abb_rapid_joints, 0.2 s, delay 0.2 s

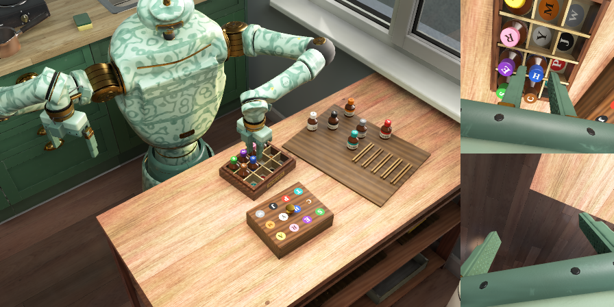R joints 164 78 -114 115 -132 160 -161, 362 -393 329, -1 1 -100, 74 67 0, 110. L joints 113 37 -102 120 124 -97 39, 431 127 107, -1 1 -100, 96 29 0, 31. Torso joints 222. Base. Camera 1412 -433 1237, -64 31 -71, 47 88 -4
T_ROB_R: MoveAbsJ [164.2,77.6,-113.6,115.1,-131.9,159.8,-160.5], vmax, fine, tool0;
T_ROB_R: g_MoveTo 110.0;
T_ROB_L: MoveAbsJ [113.2,36.6,-101.9,120.5,123.8,-97.4,39.2], vmax, fine, tool0;
T_ROB_L: g_MoveTo 30.8;
Set_torso [222.2];
Set_base [0.0,0.0,0.0];

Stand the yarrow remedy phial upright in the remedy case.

T_ROB_R: MoveAbsJ [164.2,77.7,-113.6,115.0,-131.9,159.8,-160.6], vmax, fine, tool0;
T_ROB_L: MoveAbsJ [117.1,52.1,-102.2,129.1,127.4,-101.3,34.0], vmax, fine, tool0;
T_ROB_L: g_MoveTo 36.5;
Set_base [0.1,0.0,0.0];
